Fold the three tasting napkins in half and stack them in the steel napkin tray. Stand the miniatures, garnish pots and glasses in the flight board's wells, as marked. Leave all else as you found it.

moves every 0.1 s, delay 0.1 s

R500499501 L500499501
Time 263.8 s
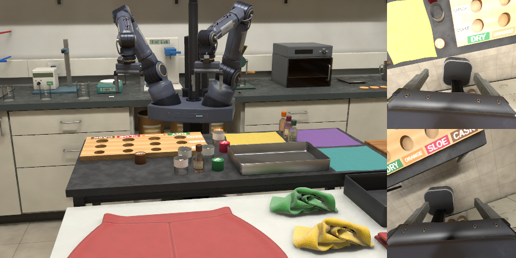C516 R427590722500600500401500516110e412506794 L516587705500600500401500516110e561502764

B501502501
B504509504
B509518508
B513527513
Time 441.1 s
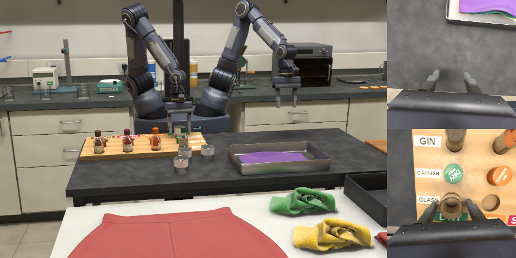C516 R486626672504599487404500473070e439505695 L601601680502599483401500487059e564501746

R499486501
R499480501
R500476500
R503471495
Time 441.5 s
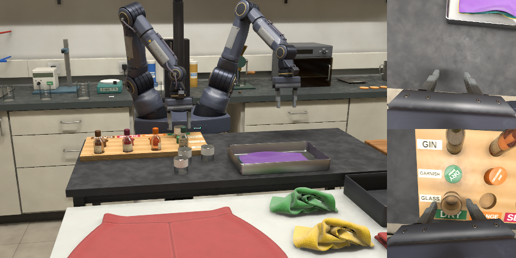C516 R486619672504599486404500473070e434503699 L601601680502599483401500487059e564501746

R507469490
R512470481
R517475474500501500500
R520484469500502500500
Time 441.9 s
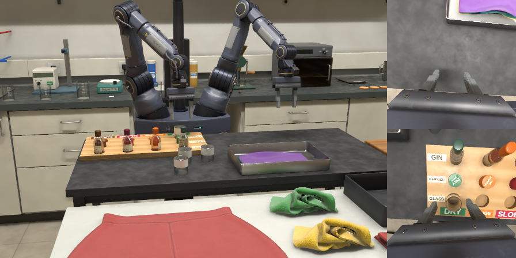C516 R490607665504599486404500473070e432503700 L601601680502599483401500487059e564501746

R520492465500504500500
R521496461500506500500
R522497457499507499500
R521498456499507499500
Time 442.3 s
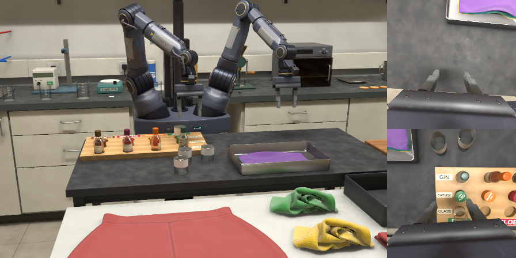C516 R500603649503599487402500480070e441507690 L601601680502599483401500487059e564501746

R519499457499506500500
R517503456500504500500
R515507457
R513513458
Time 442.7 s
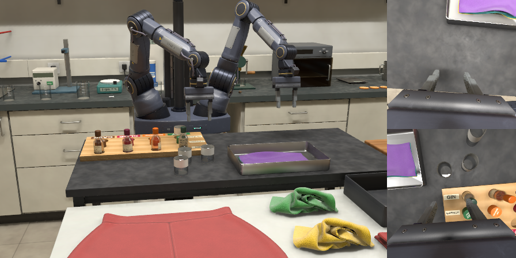C516 R508604630502599487401500487070e450516680 L601601680502598483401500487059e564501746

R512518461
R508522470
R506522480
R503521488e505516487
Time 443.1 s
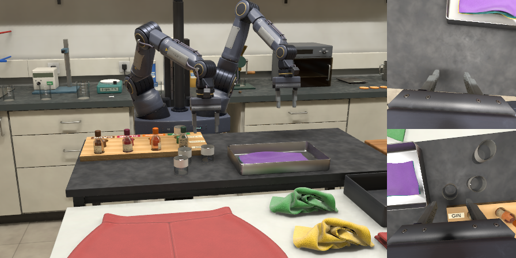C516 R513612615502599487401500487070e458526671 L601601680502599483401500487059e564501746

R501521494
R500520498
R499518500499500500500
R499516500
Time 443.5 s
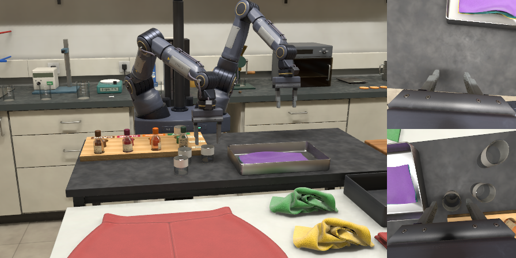C516 R514621612502599487401500487070e459531667 L601601680502599483401500487059e564501746

R499515501
R499512501
R499508501
hold
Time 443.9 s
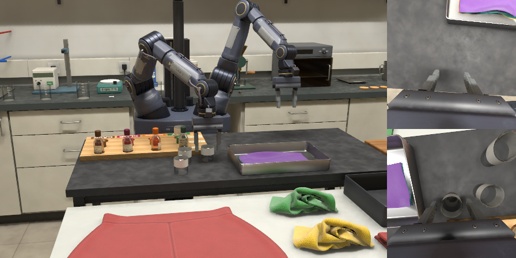C516 R514627612502599486401500487070e460533666 L601601680502599483401500487059e564501746

hold
hold
R499499501500500500497
hold
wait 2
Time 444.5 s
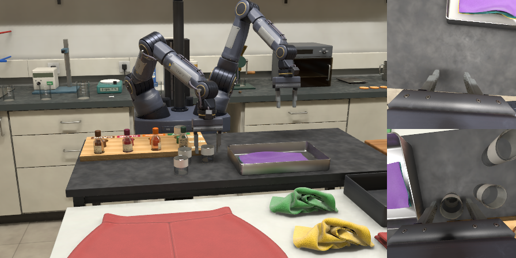C516 R514628612502599486401500487069e460533666 L601601680502599483401500487059e564501746

hold
R499499501500500499497
hold
R499499501500500500497
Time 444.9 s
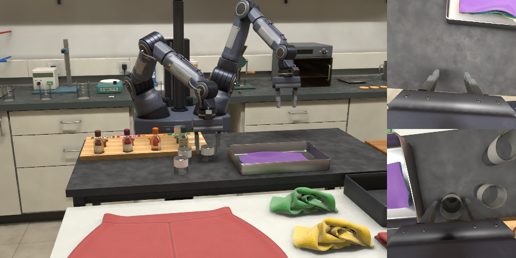C516 R514628612502599486401501487064e460533666 L601601680502599483401500487059e564501746

hold
R499499500500500500497
hold
R499500501500500500497
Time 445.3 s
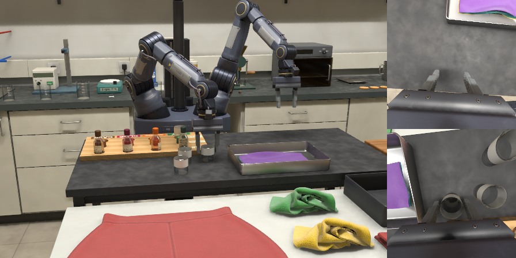C516 R514628612502599486401500487058e460533666 L601601680502599483401500487059e564501746

hold
R499499501500500500497
hold
R499499501499500500497
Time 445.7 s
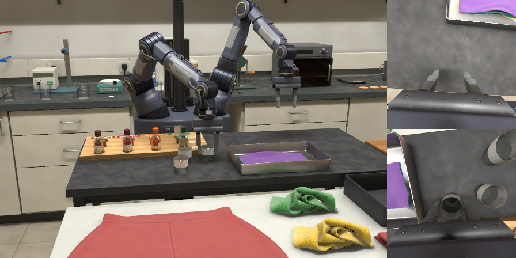C516 R514628612502599487401500487052e460533666 L601601680502599483401500487059e564501746

hold
R499499501500500500497
hold
hold
